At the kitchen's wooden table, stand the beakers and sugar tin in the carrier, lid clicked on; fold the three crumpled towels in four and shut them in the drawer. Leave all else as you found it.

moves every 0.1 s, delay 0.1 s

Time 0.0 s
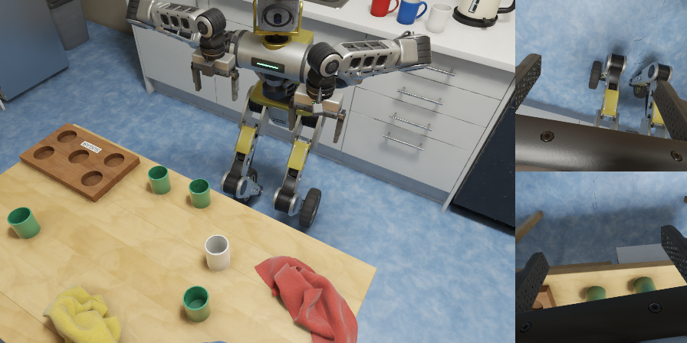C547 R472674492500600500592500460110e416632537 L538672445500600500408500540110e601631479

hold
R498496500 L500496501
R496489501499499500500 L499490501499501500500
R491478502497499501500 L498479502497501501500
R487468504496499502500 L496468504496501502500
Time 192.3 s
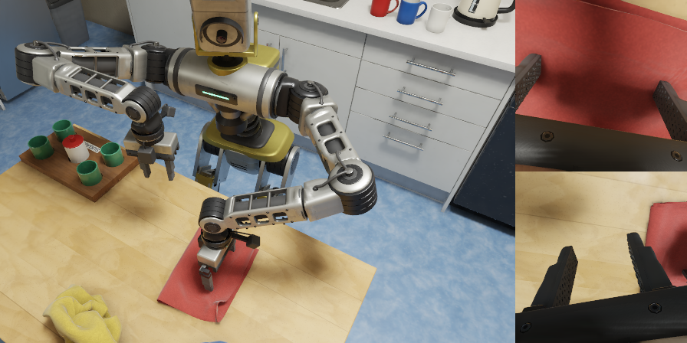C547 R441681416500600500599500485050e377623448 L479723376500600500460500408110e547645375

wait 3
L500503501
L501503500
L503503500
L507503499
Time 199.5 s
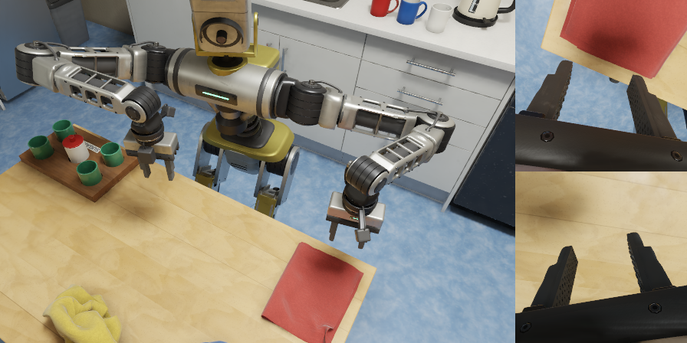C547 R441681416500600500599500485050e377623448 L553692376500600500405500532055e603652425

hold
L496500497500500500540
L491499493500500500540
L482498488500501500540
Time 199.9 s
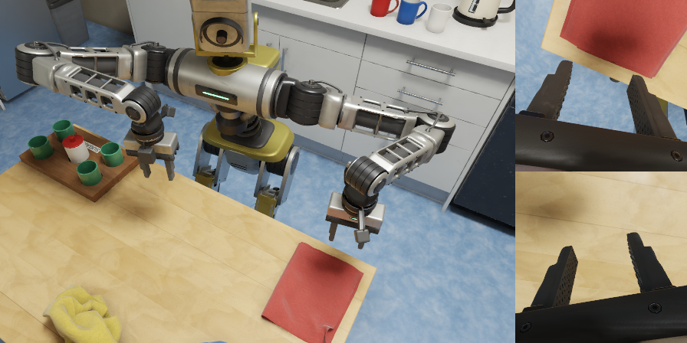C547 R441681416500600500599500485050e377623448 L552692375500600500405500532067e603652424

L475497484500502500515
L469496479500503500500
L464496476500503500500
L462495475499503500500
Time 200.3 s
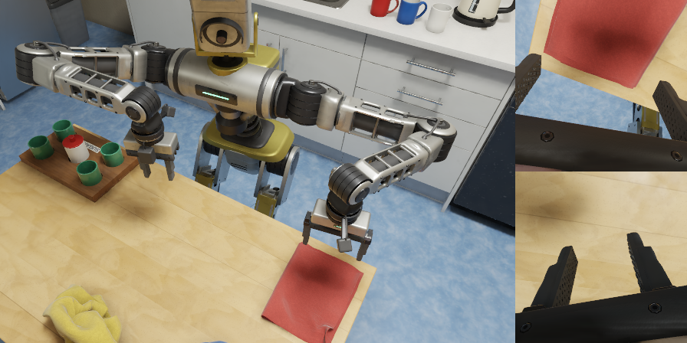C547 R441681416500600500599500485050e377623448 L540690367500600500406500535110e595646408

L463495475499503500500e474485465
L463495475e471483467
L463495475500502500500
L463495476500503500500
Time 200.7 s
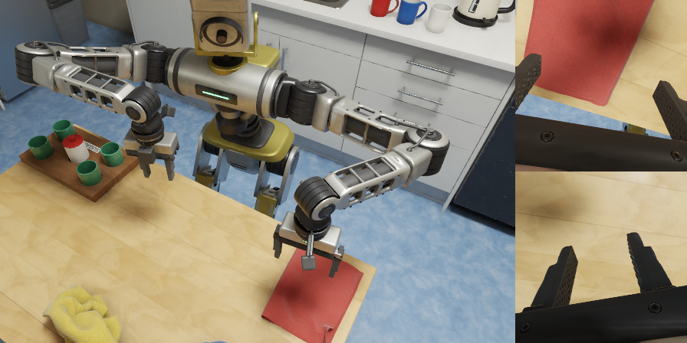C547 R441681416500600500599500485050e377622447 L525689358500600500407500538110e586641396

L463495476499503501500
L463495475499503501500
L463495475500503500500
L463496475500503500500
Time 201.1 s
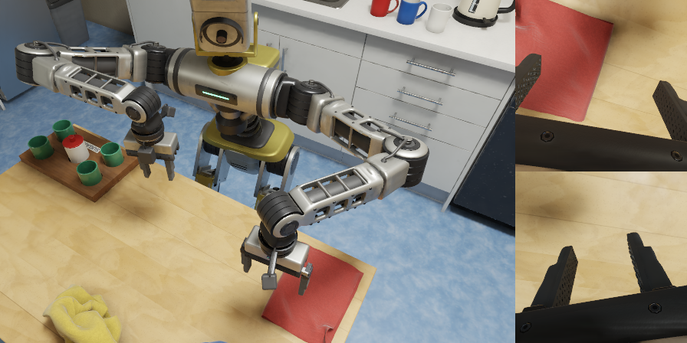C547 R441681416500600500599500485050e377623447 L508686347500600500409500542110e570637385

L464496476499503500500
L467496478499503500500
L472496481
L481497486499502500500
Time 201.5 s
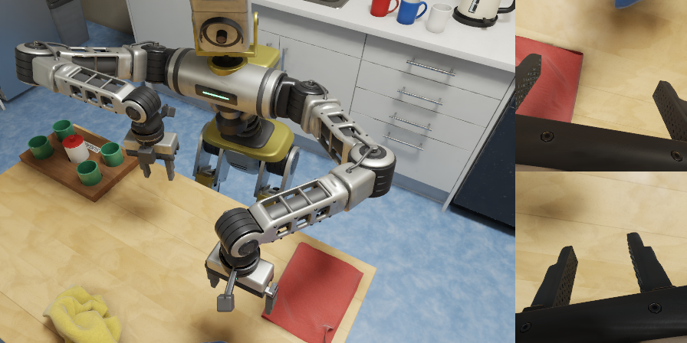C547 R441681416500600500599500485050e377623447 L491684337500600500411500546110e549635376

L489498492
L495500496
hold
L500500500
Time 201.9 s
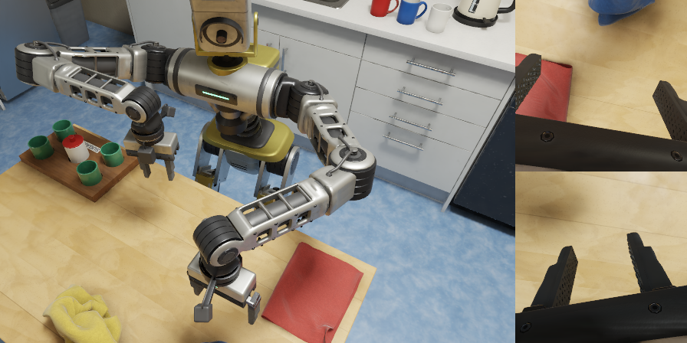C547 R441681416500600500599500485050e377623448 L486684334500600500412500547110e545635376

hold
L500500500500500500460
L501501499498500500460
L501503497496501500460
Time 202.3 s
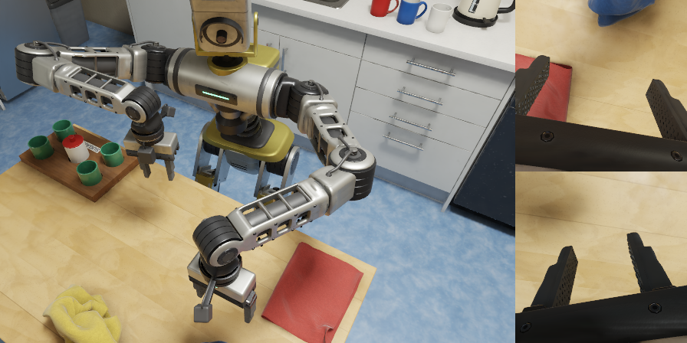C547 R441681416500600500599500485050e377623448 L486684333500600498412501548070e545635376

L502506495492502499465
L502508494488503498500
L503509492485504498500e511497503
L503510491484504498500
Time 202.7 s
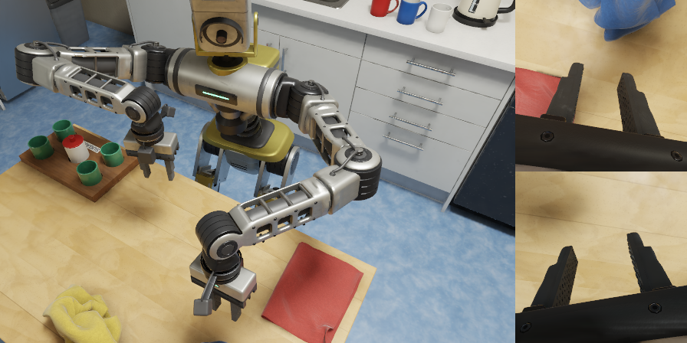C547 R441681416500600500599500485050e377623448 L487687331502598482414511550035e549634377

L503510491484504498500
L503511492484505498500
L503510492484505498500
L503510492484504498500
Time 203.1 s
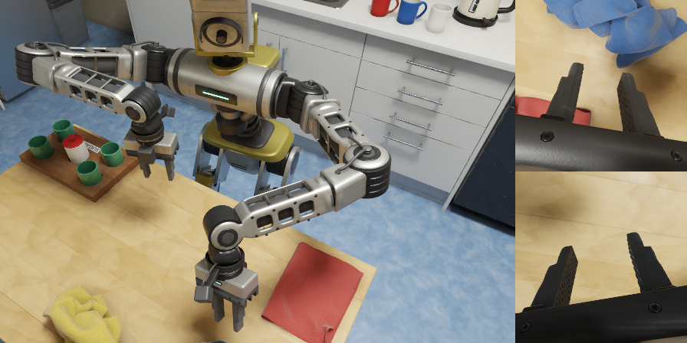C547 R441681416500600500599500485050e377623448 L488691327502592461418524552035e553635377

L503509492484504498500
L503509492484505498500
L502509492483505498500
L502509492484504498500
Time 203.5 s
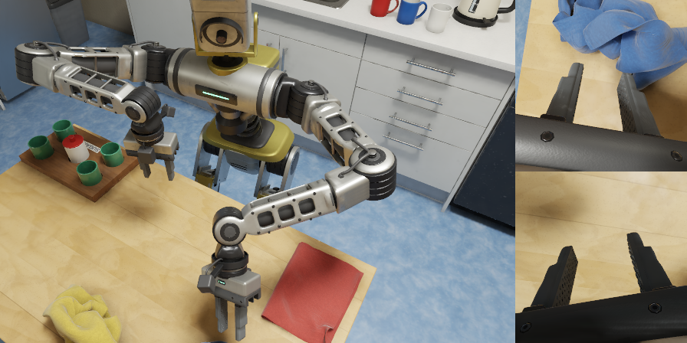C547 R441681416500600500599500485050e377623448 L489695324501579439422539549035e556637378

L502508493485504498500
L502506494486504499500
L501505496490503499500
L500503497494501499500
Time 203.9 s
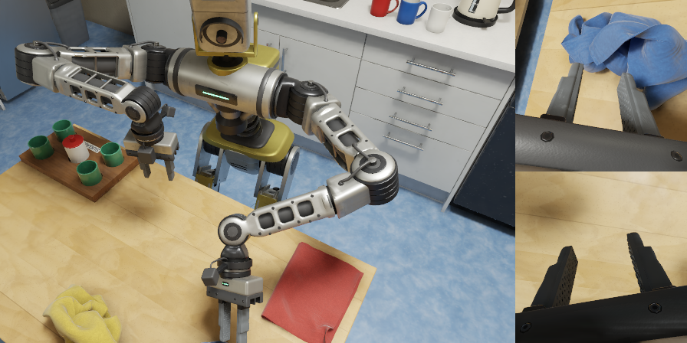C547 R441681416500600500599500485050e377623448 L490699321498564423426551544035e558642378

hold
hold
hold
L501502497
L501505494
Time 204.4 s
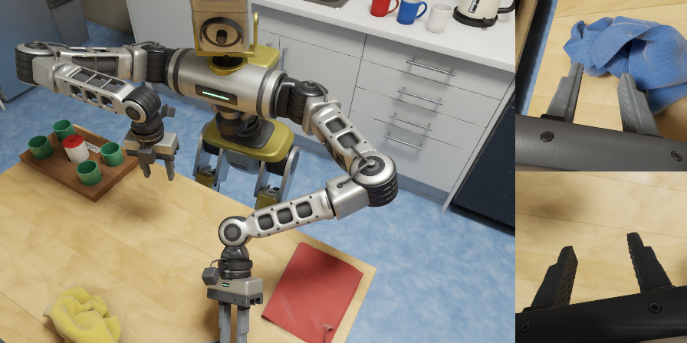C547 R441681416500600500599500485050e377623448 L490699320498562421426552543035e558642378

L501508490500501500500
L501509487
L501510486
L501511486
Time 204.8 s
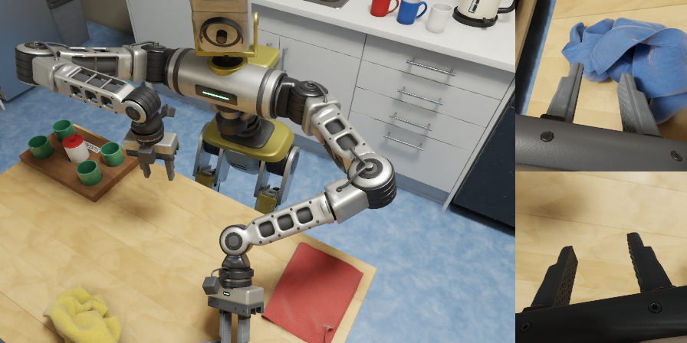C547 R441681416500600500599500485050e377623448 L490702316498562421427552543035e557643378

L501511486
L500510487
L500508490
L501506493
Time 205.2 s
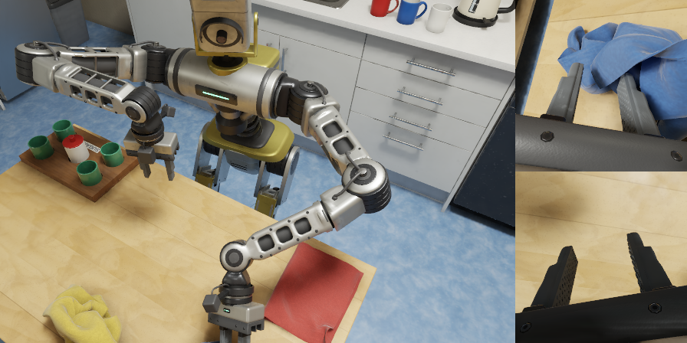C547 R441681416500600500599500485050e377623448 L490707310498562421427552543035e555646377

L501503496
L500501499
hold
hold
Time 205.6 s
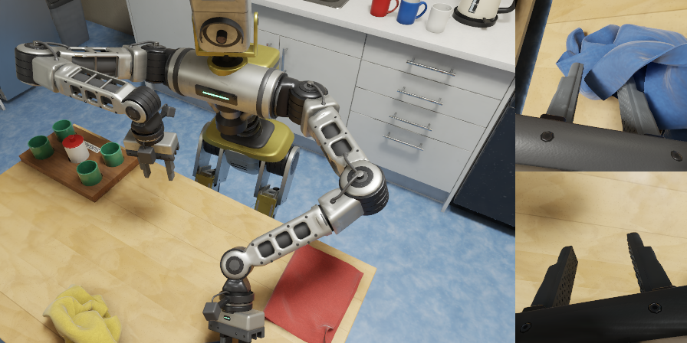C547 R441681416500600500599500485050e377623448 L491708308498562421427552543035e554647376

hold
L500500500500500500465
hold
hold
hold
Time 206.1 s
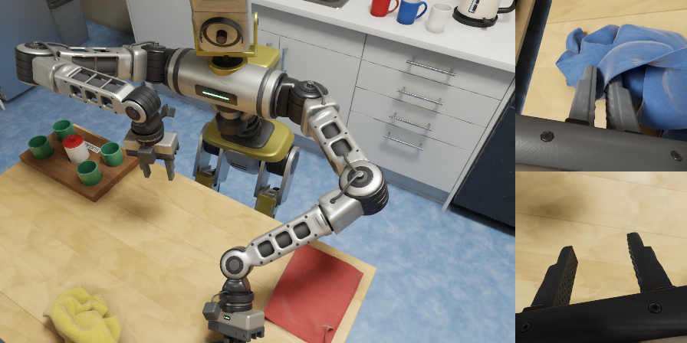C547 R441681416500600500599500485050e377623448 L491708308498562421427552543002e554647376

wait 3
R500497500 L500497500
R500491500e501491499 L500491500e500489500
R500483500e501482499 L500483500e499480500
R500477500e501477500 L500477500e500476500
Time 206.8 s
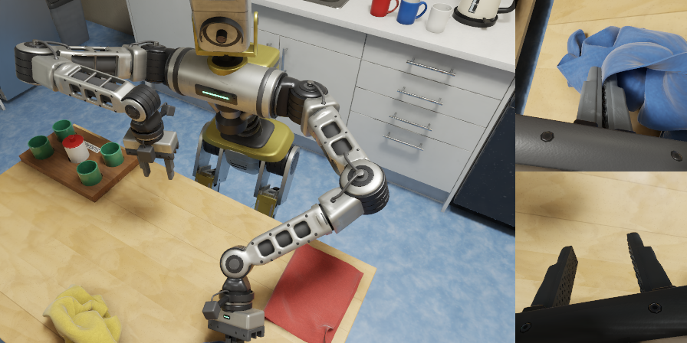C547 R441678416500600500599500485050e377619448 L491705308498562421427552543002e554642376

R500475500e501477500 L500475500e501477501
R500474500e501477500 L500474500e501477501
R500477501e501478500 L500476500e501477500
R500480501e500480500 L500480500e500479500
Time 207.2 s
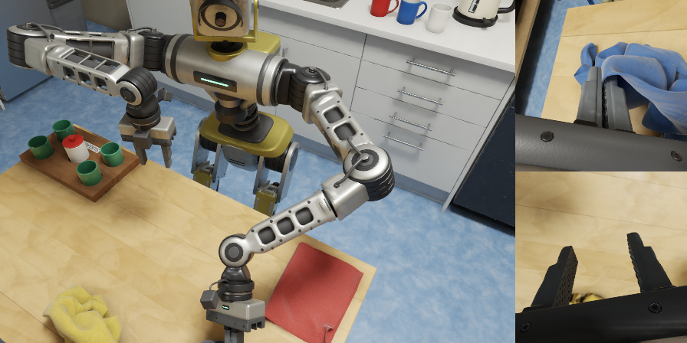C547 R441668416500600500599500485050e377611448 L491696308498562421427552543002e554635377

R500481500e500480499 L500481500e500480500
R500480500e501479499 L500479500e500479500
R500482500e501479499 L500481500e500480500
R500488500e500484498 L500488500e499485500
